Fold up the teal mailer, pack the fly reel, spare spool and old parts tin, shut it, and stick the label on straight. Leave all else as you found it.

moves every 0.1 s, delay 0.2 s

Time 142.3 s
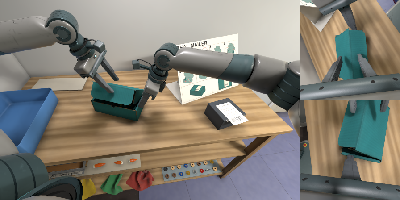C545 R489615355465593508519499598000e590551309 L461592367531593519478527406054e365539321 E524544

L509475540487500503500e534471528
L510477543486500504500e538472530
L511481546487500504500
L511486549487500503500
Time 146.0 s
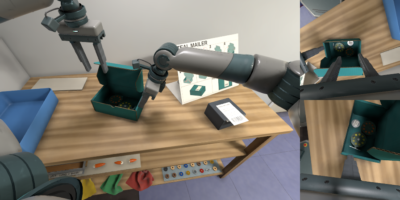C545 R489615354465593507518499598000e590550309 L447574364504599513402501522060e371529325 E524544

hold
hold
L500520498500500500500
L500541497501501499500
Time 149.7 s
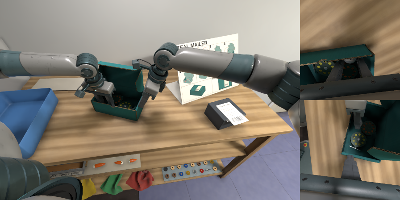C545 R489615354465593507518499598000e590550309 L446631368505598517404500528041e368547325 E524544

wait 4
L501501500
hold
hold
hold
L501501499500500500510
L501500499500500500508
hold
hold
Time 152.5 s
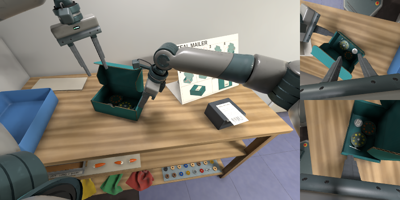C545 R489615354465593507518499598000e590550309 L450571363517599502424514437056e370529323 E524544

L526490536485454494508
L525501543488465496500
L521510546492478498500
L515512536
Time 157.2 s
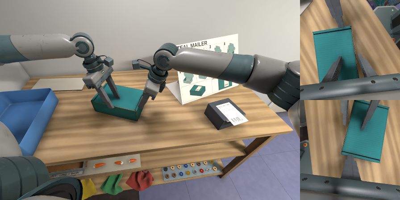C545 R489615354465594507518499598000e590551309 L459614359525597493472501404055e368542325 E524544

R501463497e487467504 L501463497e496472496
R501463498e487466504 L501463498e496471496
R500464498e487467504 L501464499e497471497
R501468499e487469504 L501468499e497472497
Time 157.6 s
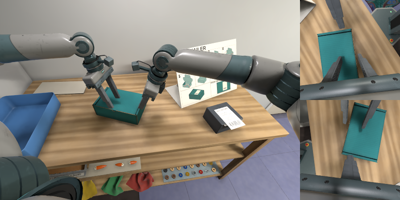C545 R489616354466594507518500598000e590549308 L459613359525597493472500404055e368540324 E524544

R501469499e487470504 L501469499e497472497
R501469498e487470504 L501469498e496472496
R501469498e487471504 L501469498e496473496
R500470498e487471504 L501469498e496474496
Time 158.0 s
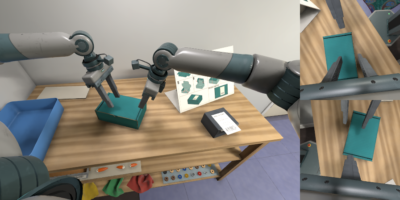C545 R489615354467594506518500598000e590549308 L459613359525597493472500404055e369540324 E524544

R501470499e487471504 L501470498e496474497
R501471499e487471504 L501470499e496473497
R501470498e487471504 L501469499e496473497
R501469498e487470504 L501468499e496472496
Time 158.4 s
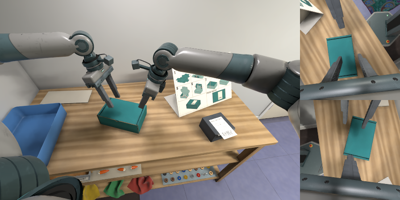C545 R489615353466594506518500598000e590550308 L459613359525597493472500404055e369541324 E524544

R500469498e486471504 L501469498e496473496
R500473498e486473504 L501473498e496474496
R500480498e486478504 L501480498e497479497
R501488498 L501488499e497487497
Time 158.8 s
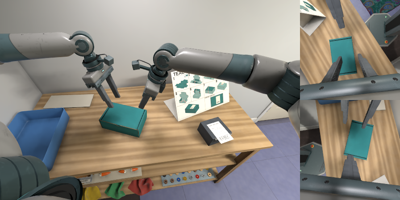C545 R489615353466594506518500598000e590549308 L459613359525597493472500404055e369540324 E524544

hold
R501498499
hold
hold
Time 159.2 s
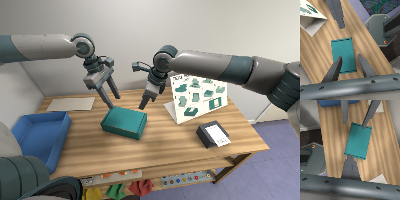C545 R489617353466594506518500598000e590551308 L459615359525597493472500404055e369541325 E524544

hold
R502500498
R504500499 L504499499500501500500 B499501501
R508500500 L508500500 B498503503
R511500500500501500500 L512500501 B496504505
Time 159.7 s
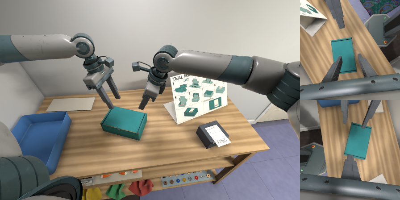C545 R489617353466594506518500598000e590551308 L459614359525597493472500404055e369541324 E524544

R515500501 L516500503500501500500 B495506506
R521500501500502500500 L521500504500502500500 B493507508
R526500503500503500500 L527499505500503500500 B492509509
R530500503500503500500 L531500506500503500500 B491510510
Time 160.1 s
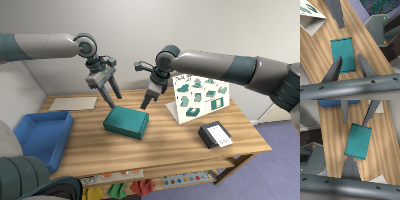C545 R492617354466594507519500598000e593551307 L462614359525597493471500404055e372539327 E524544

R533500504500503500500 L534500506500503500500 B491511511
R535500504500503500500 L536500507500503500500 B490512512
R537501504500503500500 L538500508500503500500 B489512513
R538500503500503500500 L539500507501503500500 B489513513
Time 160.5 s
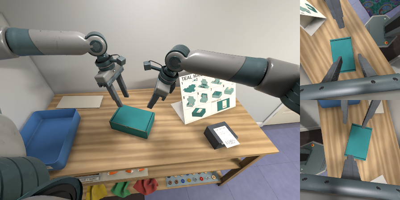C545 R501617355467594508522500598000e599552304 L471614362524597491468500405055e380536334 E524544

R539500502500504500500 L540500507501503500500e530493520 B489512514
R540500502 L541500506501503500500 B489512513
R539501503500504500500e513497493 L540500506500504500500 B489512513
R538501502e511497494 L538500505 B490512512
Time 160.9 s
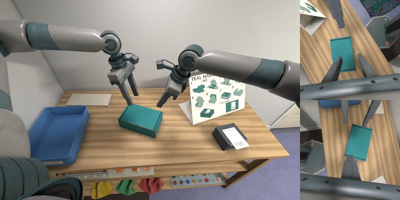C545 R513617357467594509525500597000e608553300 L483614364524597491465500406055e391533342 E524544

R534501502500503499500e510498494 L535500505500503499500 B491511511
R530500501500503500500 L532500504500503499500 B492509510
R528500500500503500500 L529500503 B492508509
R524500499 L525500501500502500500 B493507508
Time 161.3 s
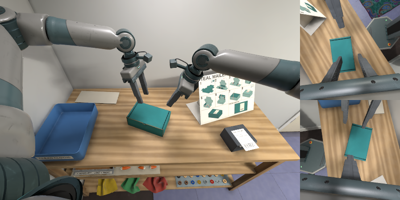C545 R524617358467594510529500596000e615552296 L495614367524597490461500408055e402531347 E524544

R520500499 L521500501 B495506506
R514500499500501500500 L515500500501501500500 B497504504
R510501500 L510501501
hold
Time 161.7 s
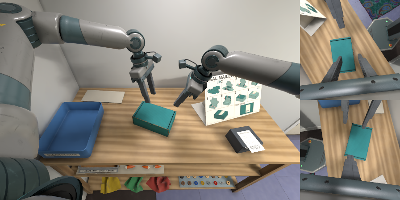C545 R531617358467594511531500595000e620553293 L502615368524597489459500409055e409531351 E524544

hold
hold
hold
L500500498
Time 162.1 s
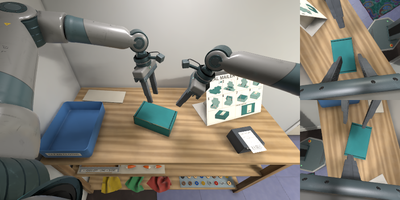C545 R533617359467594511531500595000e620553293 L503615368523597490459500409055e410531351 E524544

hold
hold
R526508489507498497510 L494517517499500499481
R551515479515496495513 L487534536499500497463
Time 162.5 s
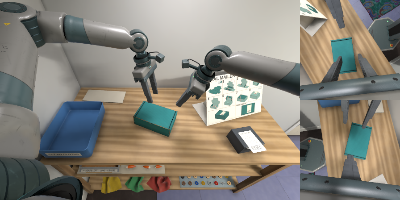C545 R533617359467594511531500595000e621553293 L503615368524597490459500409055e410531351 E524544

R573521470521495493500 L480550552498499496500
R581523467524494492506e562510439 L479555559498499495482e490533501
R582523466524494492500e559512432 L477556560498499495500e499544505
R582523466524493491506e555516426 L478554559499499495500
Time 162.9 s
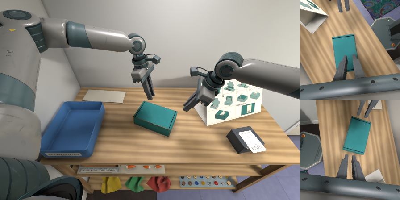C545 R547621353472593523528484595019e637555278 L500624379526596488459499409004e409540352 E524544

R582522465524493491500e550521419 L483541543
R582522465524493491506e543522415 L490524525
R582522465524494491500e537522410
R582521464524494492507e530521405
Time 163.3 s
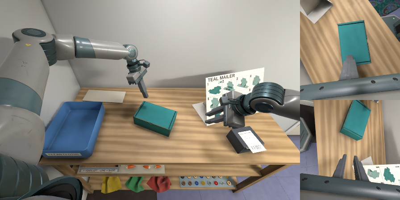C545 R572629343478586546518458589031e655561251 L493640396531594485460499408000e411550354 E524544

R582521464524494491500e522519404
R582520465524494491506e514516405
R582521465524494491500e507512409 L500501499
R579520466524494491506e501510417
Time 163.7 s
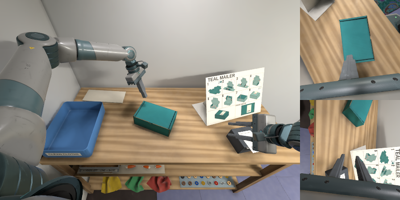C545 R597635333482574565508435576044e663567219 L493641397531594486460500408000e410550355 E524544

R566517470520495493500
R549513476515496494500
R536509482511497496500
R530508485509497497500
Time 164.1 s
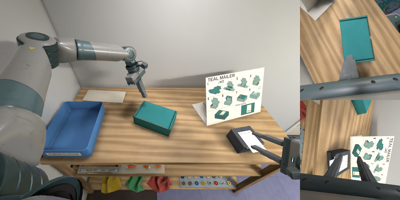C545 R620640324483557580498419558050e663569194 L492641398531594486460500408000e410550355 E524544

R529508487509498497500
R526508487508498497500
R518506490
R511504493
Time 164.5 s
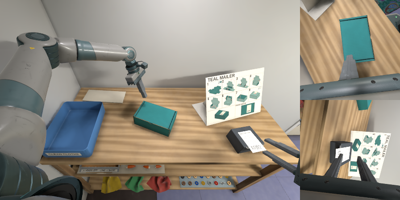C545 R630643319483550585493413549050e662572186 L492641398531594486460500408000e410550355 E524544

hold
hold
hold
hold
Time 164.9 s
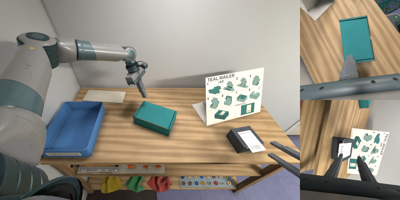C545 R634643318482547586491412546050e661573184 L492641398531594487460500408000e410550355 E524544

hold
hold
L501499498
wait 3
R498518504
R497532510500501500500
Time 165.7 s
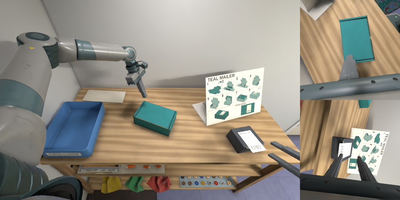C545 R634644318483547586491412546050e661574184 L493641398531594486460500408000e410550355 E524544

R496542513
R497539513
R498528513501501500500
R497517512
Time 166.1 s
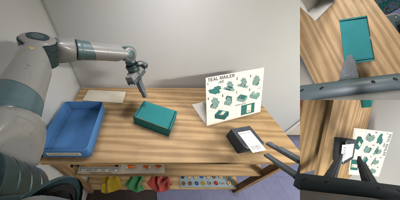C545 R633652321483547586491412546050e660583188 L493641398531594486460500408000e410550355 E524544

R498508509
R499503505
hold
hold
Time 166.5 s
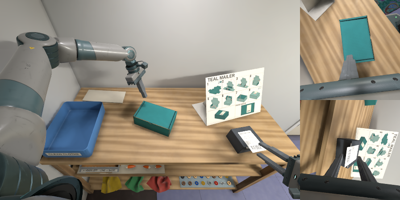C545 R632657325483547587491412546050e659588191 L493641398531594486460500408000e410550355 E524544

hold
R500502499500500500495
hold
hold
hold
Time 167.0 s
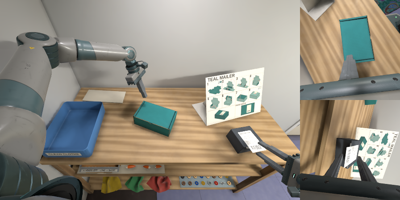C545 R632657325484547587491412546050e659588191 L493641398531594486460500408000e410550355 E524544

R501501498
hold
R501501498500500500495
hold
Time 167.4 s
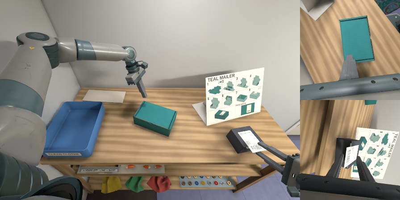C545 R632657325484547587491412546045e659588191 L493641398531594486460500408000e410550355 E524544

R500501498500500500495
hold
R500501498500500500495
hold
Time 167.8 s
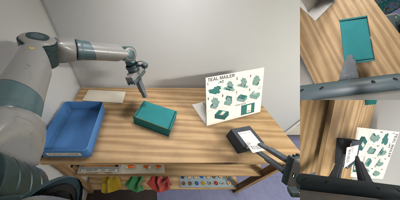C545 R632657325484547587491412546035e659587191 L493641398531594486460500408000e410550355 E524544

R501501499500500500495
hold
R501501499501500500495
hold
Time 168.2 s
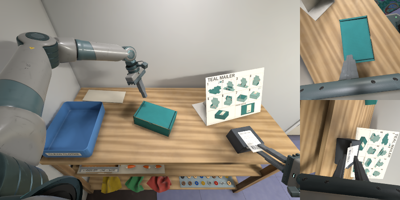C545 R632657325484547587491412546025e659587192 L493641398531594486460500408000e410550355 E524544

R500502498501500500495
hold
R500502498500500500495
hold
